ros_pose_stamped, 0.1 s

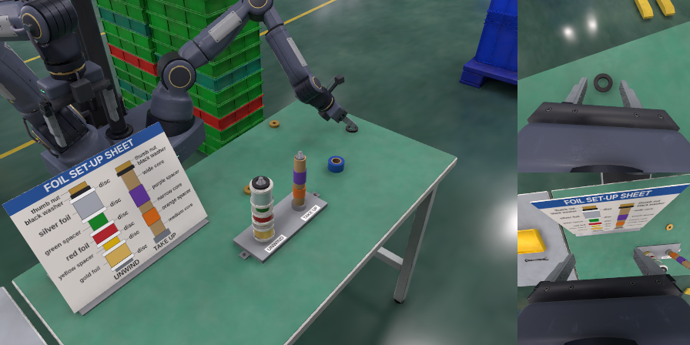R 371 -245 1215, 0 0 -100, 0 100 0, 110. L 464 601 847, 32 63 -71, 89 -46 0, 60. Base. Camera 1154 -540 1699, -55 54 -64, 73 68 -4
right_pose: {position: {x: 0.3714, y: -0.2451, z: 1.2148}, orientation: {x: -0.001, y: -1.000, z: 0.000, w: 0.000}}
right_gripper: {position: 0.1100}
left_pose: {position: {x: 0.4641, y: 0.6005, z: 0.8468}, orientation: {x: -0.789, y: -0.479, z: -0.327, w: 0.200}}
left_gripper: {position: 0.0602}
base: {forward: 0.0000, left: 0.0000, turn_left: 0.000}

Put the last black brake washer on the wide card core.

right_pose: {position: {x: 0.3715, y: -0.2451, z: 1.2148}, orientation: {x: -0.001, y: -1.000, z: 0.000, w: 0.000}}
left_pose: {position: {x: 0.4702, y: 0.6107, z: 0.8291}, orientation: {x: -0.790, y: -0.479, z: -0.328, w: 0.200}}
base: {forward: 0.0001, left: 0.0000, turn_left: 0.000}
